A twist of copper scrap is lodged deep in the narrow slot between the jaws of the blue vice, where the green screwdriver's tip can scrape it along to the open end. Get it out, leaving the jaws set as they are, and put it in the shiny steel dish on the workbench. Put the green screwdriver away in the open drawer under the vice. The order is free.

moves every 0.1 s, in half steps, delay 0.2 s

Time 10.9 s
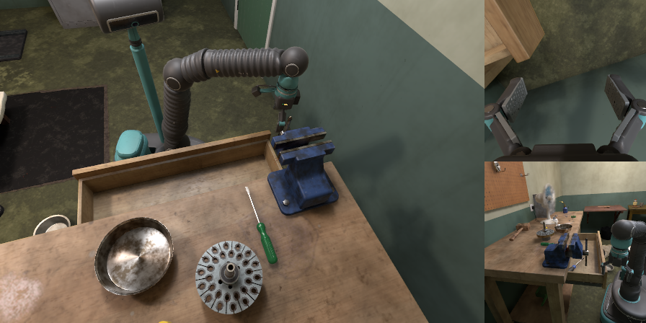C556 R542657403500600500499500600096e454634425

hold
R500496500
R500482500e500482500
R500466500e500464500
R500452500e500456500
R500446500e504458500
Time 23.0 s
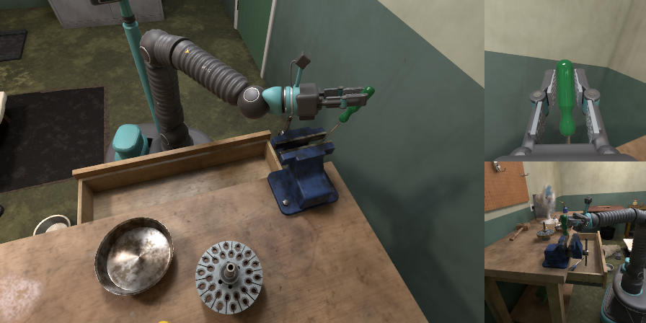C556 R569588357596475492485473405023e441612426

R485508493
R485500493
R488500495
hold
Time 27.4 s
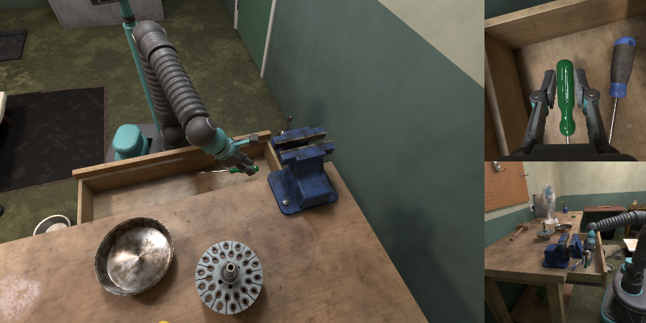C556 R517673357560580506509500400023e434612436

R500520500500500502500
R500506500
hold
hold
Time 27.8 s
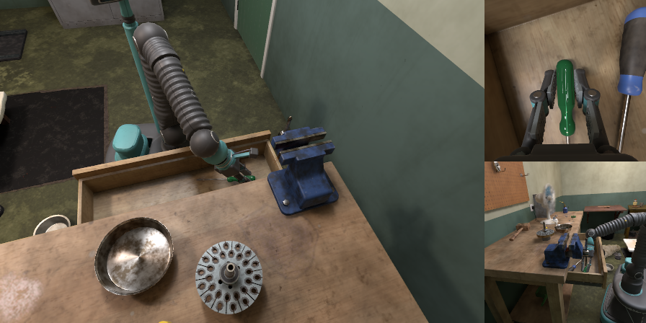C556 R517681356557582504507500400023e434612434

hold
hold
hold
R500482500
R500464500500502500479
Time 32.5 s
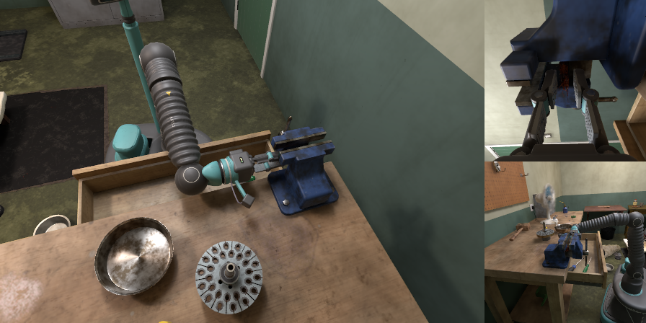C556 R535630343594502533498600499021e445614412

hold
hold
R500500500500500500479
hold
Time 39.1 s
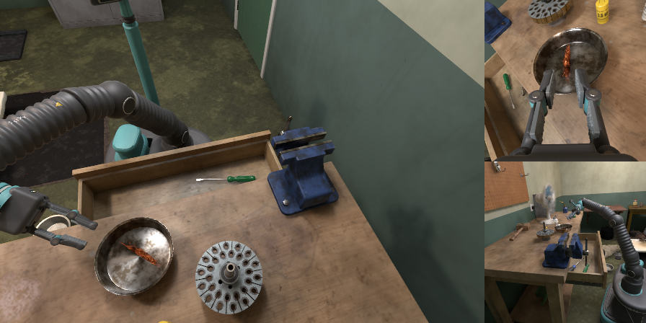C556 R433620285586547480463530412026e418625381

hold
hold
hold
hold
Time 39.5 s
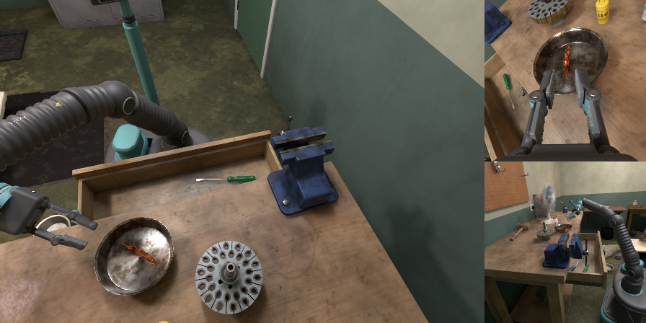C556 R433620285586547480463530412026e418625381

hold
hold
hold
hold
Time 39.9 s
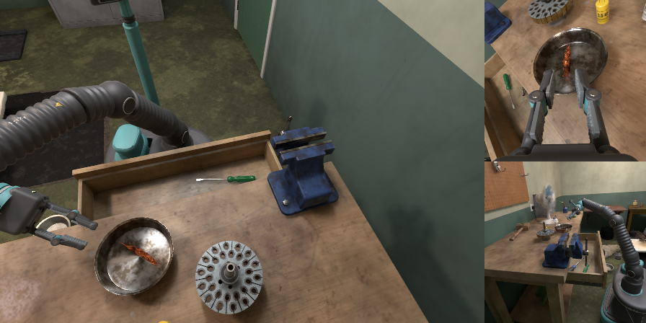C556 R433621285586547480463530412026e418625381

done
